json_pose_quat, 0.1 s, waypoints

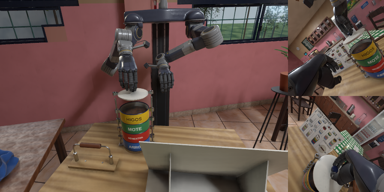R 578 -223 311, 1 0 -100, 99 14 1, 19, tips 15 29 124, 21 63 125, 4 63 125, -12 57 122, -28 59 109. L 450 -68 242, 49 -2 -87, -87 7 -49, 20, tips 15 -30 124, 21 -65 125, 5 -64 126, -12 -65 121, -28 -67 109. Base. Camera 1220 -198 529, -92 3 -38, 5 100 -4
{"right": {"position": [0.578, -0.223, 0.311], "rotation": [0.001, 0.655, 0.755, 0.003], "gripper": 0.019, "thumb": [0.015, 0.029, 0.124], "index": [0.021, 0.063, 0.125], "middle": [0.004, 0.063, 0.125], "ring": [-0.012, 0.057, 0.122], "little": [-0.028, 0.059, 0.109]}, "left": {"position": [0.450, -0.068, 0.242], "rotation": [0.178, -0.659, 0.708, -0.182], "gripper": 0.020, "thumb": [0.015, -0.030, 0.124], "index": [0.021, -0.065, 0.125], "middle": [0.005, -0.064, 0.126], "ring": [-0.012, -0.065, 0.121], "little": [-0.028, -0.067, 0.109]}, "base": [0.000, 0.000, 0.000]}

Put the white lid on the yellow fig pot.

{"right": {"position": [0.578, -0.223, 0.286], "rotation": [-0.002, 0.660, 0.751, 0.003], "gripper": 0.004, "thumb": [0.016, 0.044, 0.119], "index": [0.020, 0.053, 0.122], "middle": [0.004, 0.057, 0.123], "ring": [-0.012, 0.058, 0.122], "little": [-0.028, 0.060, 0.109]}, "left": {"position": [0.449, -0.068, 0.242], "rotation": [0.180, -0.656, 0.709, -0.186], "thumb": [0.015, -0.029, 0.125], "index": [0.021, -0.065, 0.126], "ring": [-0.012, -0.066, 0.121]}, "base": [0.001, 0.000, 0.001]}
